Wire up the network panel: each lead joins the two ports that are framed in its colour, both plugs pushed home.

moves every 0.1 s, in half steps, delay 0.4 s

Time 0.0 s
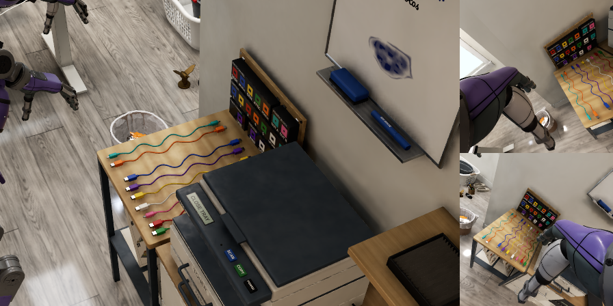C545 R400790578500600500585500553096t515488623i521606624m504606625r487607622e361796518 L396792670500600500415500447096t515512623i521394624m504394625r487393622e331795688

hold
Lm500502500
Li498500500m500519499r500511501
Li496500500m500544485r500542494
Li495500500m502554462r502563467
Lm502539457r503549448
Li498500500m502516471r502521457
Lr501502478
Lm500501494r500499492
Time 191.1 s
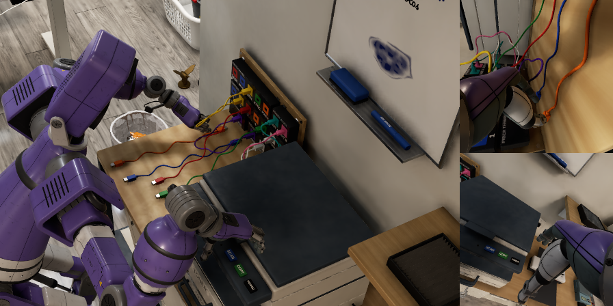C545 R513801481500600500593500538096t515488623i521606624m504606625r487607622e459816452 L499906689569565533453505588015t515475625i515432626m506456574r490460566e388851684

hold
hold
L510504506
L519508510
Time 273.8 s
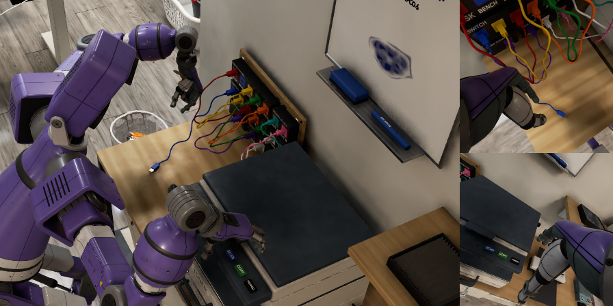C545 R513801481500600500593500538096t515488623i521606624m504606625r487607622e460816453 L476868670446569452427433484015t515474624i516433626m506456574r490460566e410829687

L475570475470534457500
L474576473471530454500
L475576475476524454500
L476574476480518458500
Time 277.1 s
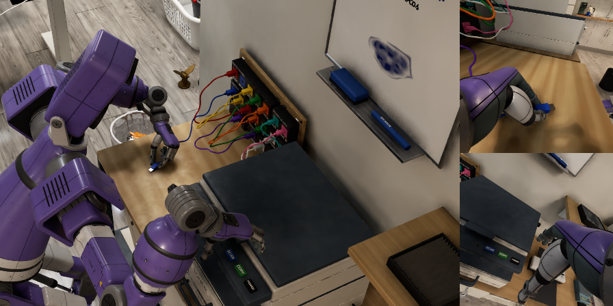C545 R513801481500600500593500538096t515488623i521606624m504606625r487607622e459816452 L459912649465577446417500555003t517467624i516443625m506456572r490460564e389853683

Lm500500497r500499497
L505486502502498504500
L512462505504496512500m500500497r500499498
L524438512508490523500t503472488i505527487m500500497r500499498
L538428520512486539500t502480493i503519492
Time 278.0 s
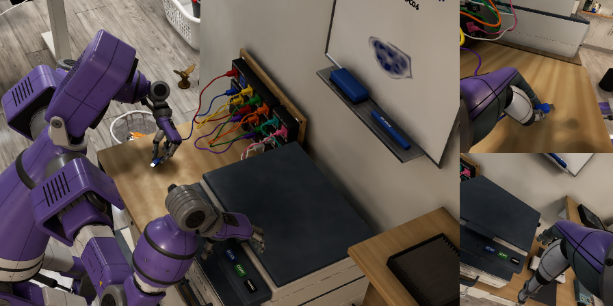C545 R513801481500600500593500538096t515488623i521606624m504606625r487607622e459816452 L462905650460575447415491552003t516467624i516443625m506456564r490458557e391850684

L532450522531464538500t502482494i504519492
L532450522535460536500t501484495i503517494
L529452521537456530500t501482494i503519493
L528452519537454523500t501479493i502522491
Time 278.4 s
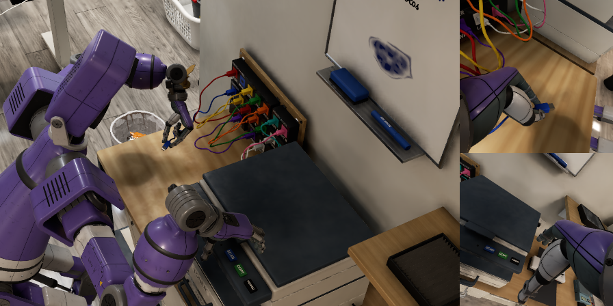C545 R513801481500600500593500538096t515488623i521606624m504606625r487607622e459816452 L470891656445566449417455532003t516467624i516441626m507455562r490457556e404844685

L528452519539454518500t502476491i504525489
L529448521540452515500t503473489i501527486
L529450521537452510500t506471488i499529485
L528452519538450503500t507469487i504531484
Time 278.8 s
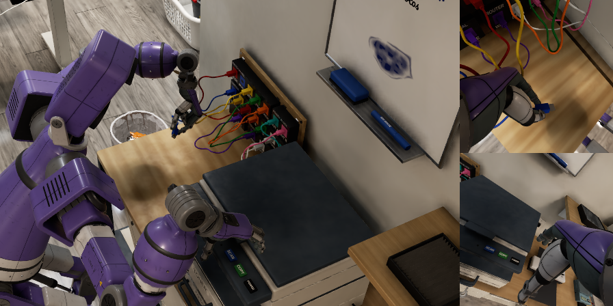C545 R513801481500600500593500538096t515488623i521606624m504606625r487607622e459816452 L477880661443564448429430491004t516467624i517442626m507455562r490457556e413835685

L527456517538450498500
L526460515537450496500
L524466515536450492500e516472496
L521470514536450487500e508472498
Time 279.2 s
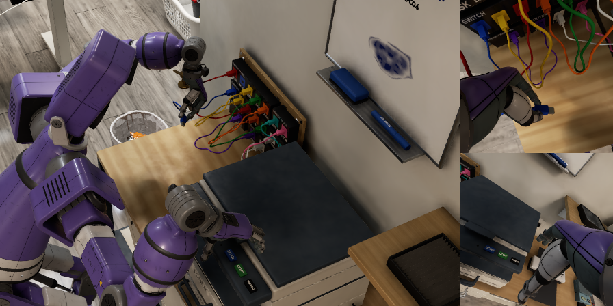C545 R513801481500600500593500538096t515488623i521606624m504606625r487607622e459816452 L484870665455573449446432450002t511466624i517443626m507455562r490457556e418828684

L520472512534450482500e506466499
L521478509532452479500e504470498
L522480511531452477500t508471488i505529486e507470496
L530478514531452472500t506479493i503521491e511476494
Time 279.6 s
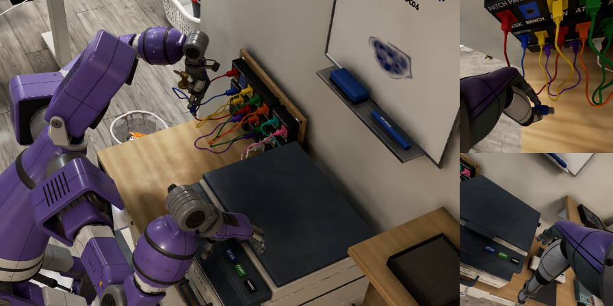C545 R513801481500600500593500538096t515488623i521606624m504606625r487607622e459816452 L490862669476588458468452418002t511466624i517443626m507455562r490457556e421822684

L534480516529454469500t506483495i503518493r500499499e518488491
L536478517530454466500t505483495i503518493r500499500
L537482519529456464500t504484495i501516494
L538488520527458461500t504482494i501518493
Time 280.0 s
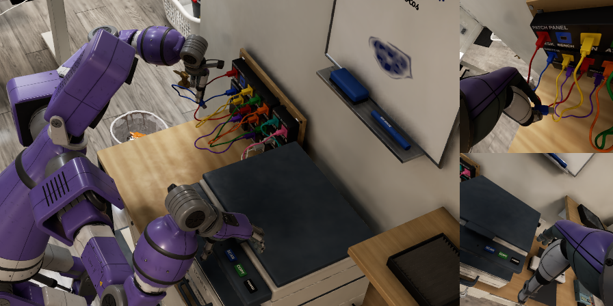C545 R513801481500600500593500538096t515488623i521606624m504606625r487607622e460816453 L494858672499596473491473404002t511466624i516442626m507455562r490457556e421817683

L539490522525462457500t504484495i502517494
L540494524523464458500t503484495
L542502523520472465500e526510486
L544510522515480476500t502484495
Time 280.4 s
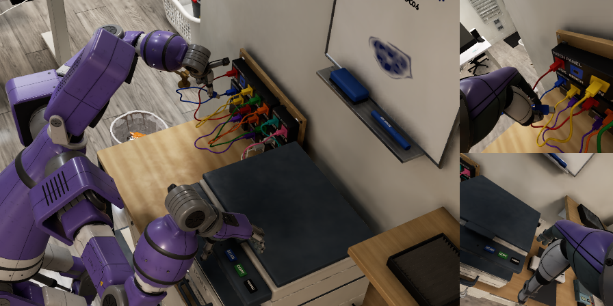C545 R513801481500600500593500538096t515488623i521606624m504606625r487607622e460816453 L503854677527596498519493402003t512467624i517442626m507455562r490456556e426816681

L532510517507490487500
L515502508
hold
L500500500502500499500
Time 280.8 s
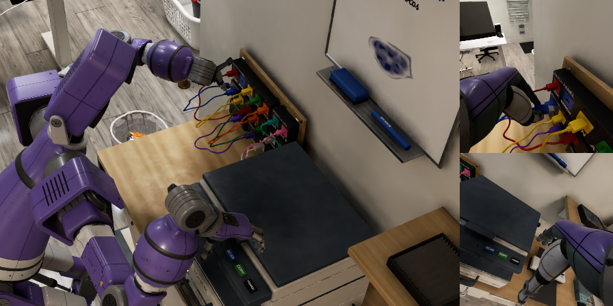C545 R513801481500600500593500538096t515488623i521606624m504606625r487607622e459816452 L513853683552582525543500410004t512467624i516442626m507455562r490456556e433819677

hold
L500502500500500500500
hold
Lt501484495
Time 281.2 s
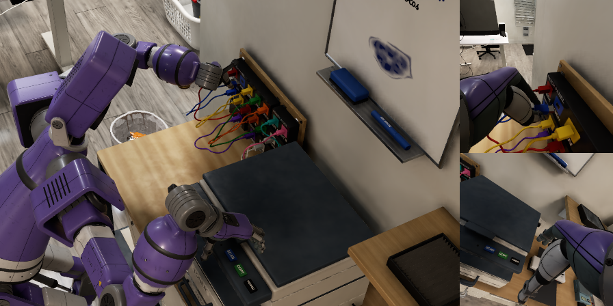C545 R513801481500600500593500538096t515488623i521606624m504606625r487607622e459816452 L517853685554580528546500411004t512467624i516442626m507455562r490456556e434820676

hold
L500502500
hold
hold
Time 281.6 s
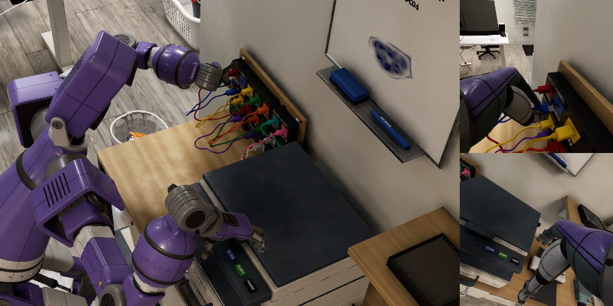C545 R513801481500600500593500538096t515488623i521606624m504606625r487607622e459816452 L517854685554579528546500411004t512467624i516442626m507455562r490456556e434820676

hold
L502500499496490497500
L503498501493482495500
L504500500491476491500
L503500501491474491500
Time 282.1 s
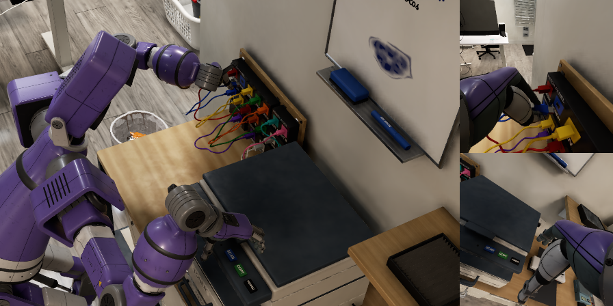C545 R513801481500600500593500538096t515488623i521606624m504606625r487607622e459816452 L517854685554579528546500411003t511467624i516442626m507455562r490456556e434820676

L504500500491476491500
L504500503494480492500
L503500501
hold
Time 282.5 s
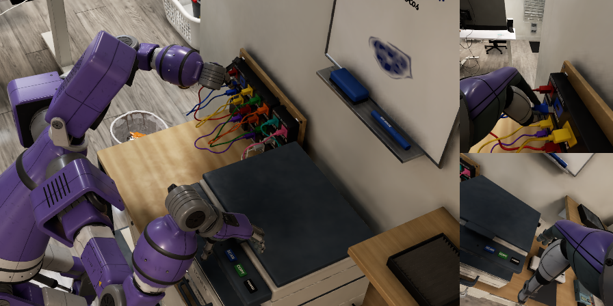C545 R513801481500600500593500538096t515488623i521606624m504606625r487607622e459816452 L517854685553579531556495417003t510467624i516442626m507455562r490456556e436821675

hold
hold
hold
L500498500
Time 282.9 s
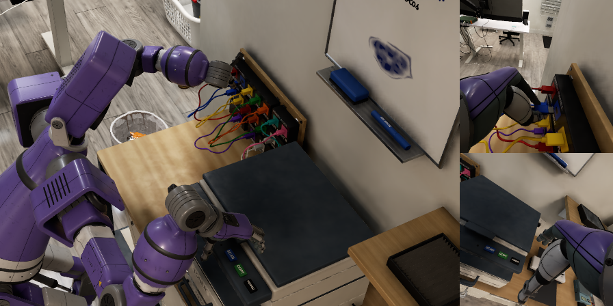C545 R513801481500600500593500538096t515488623i521606624m504606625r487607622e459816452 L518854685553578534566488426003t510467624i516442626m507455562r490456556e439822672

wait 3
L505500504t501484495i503518493
L508500507
L510500506
L509500504500498500500
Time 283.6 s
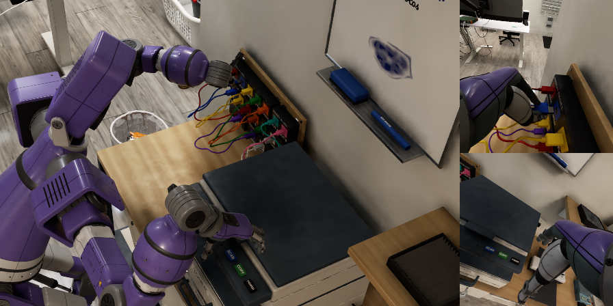C545 R513801481500600500593500538096t515488623i521606624m504606625r487607622e459816452 L518853685553577534566488426003t510467624i516442626m507455562r490456556e439822672

L508500502t505484496
L506500503
L506500503t506483495i503519493
Lt507480494i504522491e499494498
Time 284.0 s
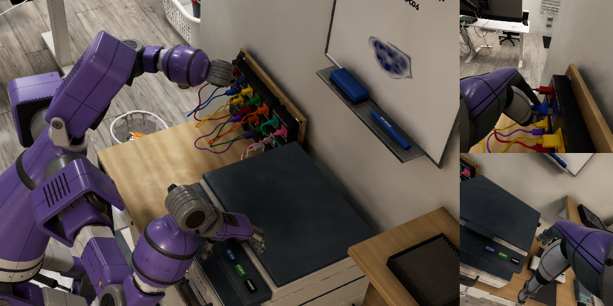C545 R513801481500600500593500538096t515488623i521606624m504606625r487607622e459816452 L519854687553578534566488426003t508467624i516443626m507455562r490456556e441822671

Lt509478492i505525489
Lt509475491i505528487
Lt510473489i506531484
L504502500t511471487i507533482
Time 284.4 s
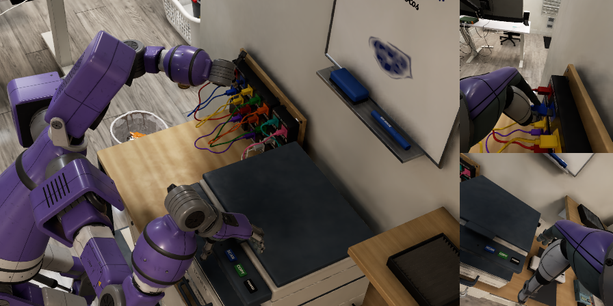C545 R513801481500600500593500538096t515488623i521606624m504606625r487607622e459816452 L520853687553578535566488426002t506466624i516442626m507455562r490456556e441821671

Lt511471488i506533482
Li506532483
L501502497t512471488
L497502495
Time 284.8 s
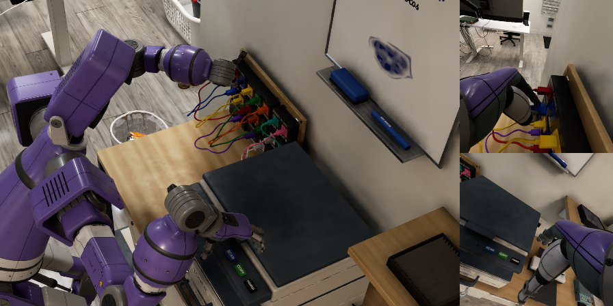C545 R513801481500600500593500538096t515488623i521606624m504606625r487607622e460816453 L520853687553578535566488426001t506464623i516442626m507455562r490456556e441821671

L493502495
L489500497t512473489i505529485
L492498498t511481494i503521491
Lt510486496i502516494
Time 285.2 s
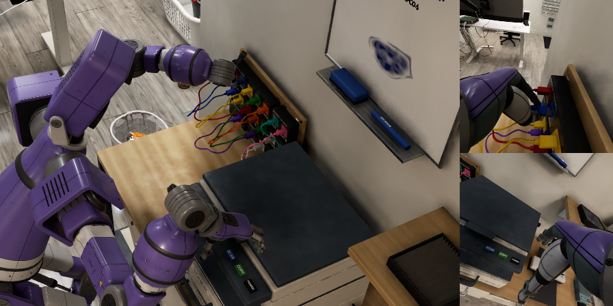C545 R513801481500600500593500538096t515488623i521606624m504606625r487607622e460816453 L520853687553578535566488426001t506465623i517443626m507455562r490456556e441821671

Lt509485496
hold
Lt504483495
hold
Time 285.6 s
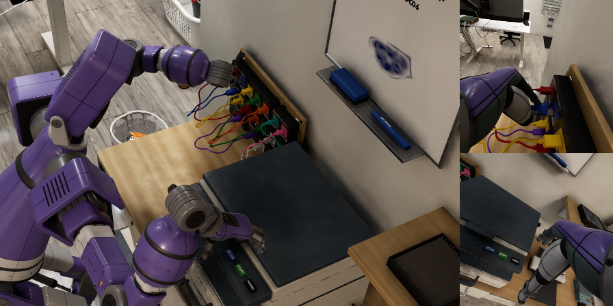C545 R513801481500600500593500538096t515488623i521606624m504606625r487607622e460816453 L518853686553577535566488426002t509466624i518443626m507455562r490456556e440821672

L500500500500502500500
L500502500499506503500
L497504499499512507500
L497504499500514509500t502483495
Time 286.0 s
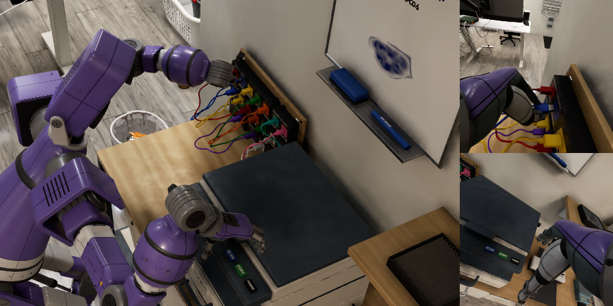C545 R513801481500600500593500538096t515488623i521606624m504606625r487607622e460816453 L518853686553578535566488426004t513468625i516443626m507455562r490456556e440821672

L499502498499512507500
L499500498500508504500
L500500500
Lt501483495
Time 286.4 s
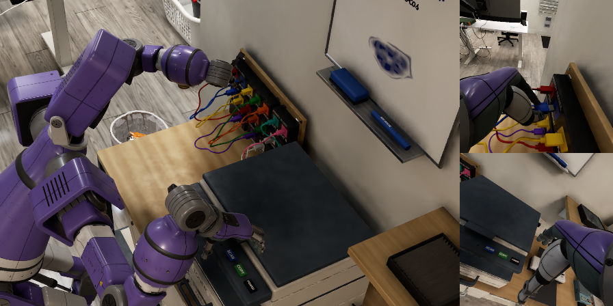C545 R513801481500600500593500538096t515488623i521606624m504606625r487607622e460816453 L518854686552579531562490422004t513468625i516443626m507455562r490456556e439821673

hold
hold
L504500503
L507498505
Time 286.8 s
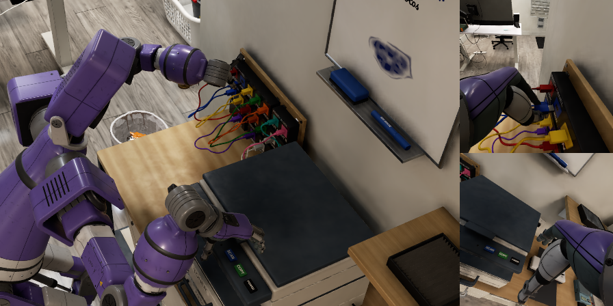C545 R513801481500600500593500538096t515488623i521606624m504606625r487607622e460816453 L518854685551581529559491420004t512468625i516443626m507455562r490456556e438821673

L509498504
L508498502
L507500505
L507500505
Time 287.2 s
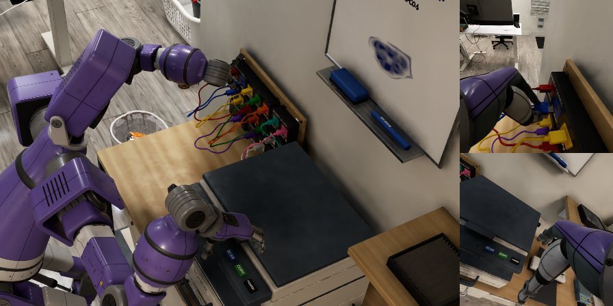C545 R513801481500600500593500538096t515488623i521606624m504606625r487607622e460816453 L518854686551581529559491420004t510468625i516443626m507455562r490456556e438821673

Lt505482494i503518493
Lt507479493i504521491
Lt507477491i504524489
Lt507474490i505527487
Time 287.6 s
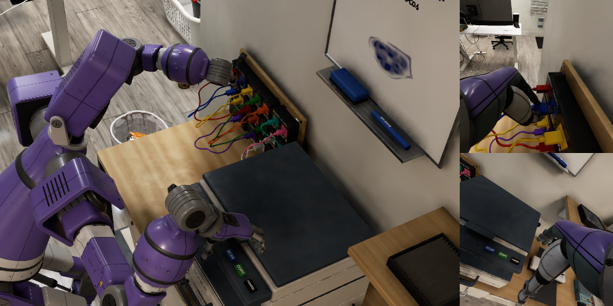C545 R513801481500600500593500538096t515488623i521606624m504606625r487607622e460816453 L520854687551581529559492420003t509467624i516442626m507455562r490456556e439821672

Lt508471488i505531484
L501502497t509470487i504533483
L497502495i505532483
L493502495t511470487
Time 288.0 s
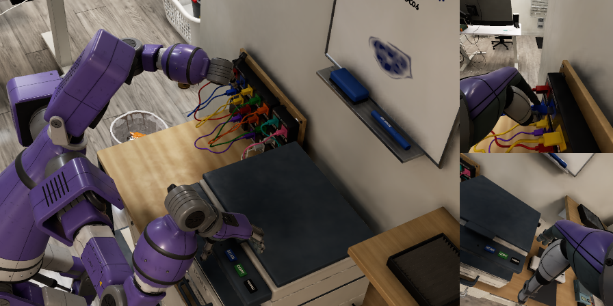C545 R513801481500600500593500538096t515488623i521606624m504606625r487607622e460816453 L520854687551581529559492420002t508466624i516442626m507455562r490456556e439821672

L490500494t512476492i504524489
L492500498t512484496i502516494r500500499
Lt512485496i503515494
L500500500t509483495
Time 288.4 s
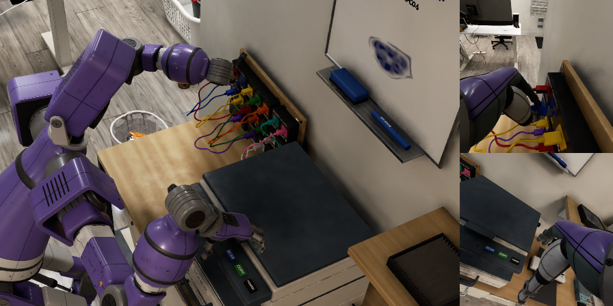C545 R513801481500600500593500538096t515488623i521606624m504606625r487607622e460816453 L520854686552581529559491420001t506465623i517444626m507455562r490456556e439821672

Lt504483495i502516494r500500501
hold
hold
L504498500
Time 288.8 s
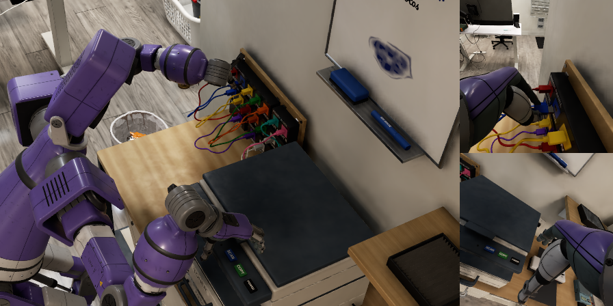C545 R513801481500600500593500538096t515488623i521606624m504606625r487607622e460816453 L518854686552581529559491420004t513467625i517442626m507455562r490456555e438821673

L508498502e509490495
L511498503
L507500505t502483495
L505498504
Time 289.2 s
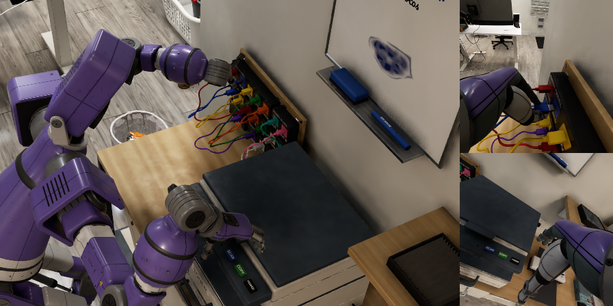C545 R513801481500600500593500538096t515488623i521606624m504606625r487607622e460816453 L518854686551581529559491420004t513467625i516442626m507455562r490456556e439821673

L503500501
hold
Lt503481493i503520492
L503502501500498500500t504475490i505526488r500501500
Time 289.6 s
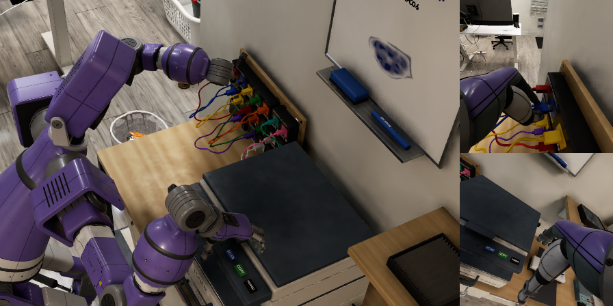C545 R513801481500600500593500538096t515488623i521606624m504606625r487607622e459816452 L520854686551581529559491420004t512467625i516442626m507455562r490456556e439820672

L505500502500494500500t503482494i504519493
L509500500500492500500t503480493i504521491
L511500499500490500500t505477492i504525489
L513500500500490500500t505474490i503529486
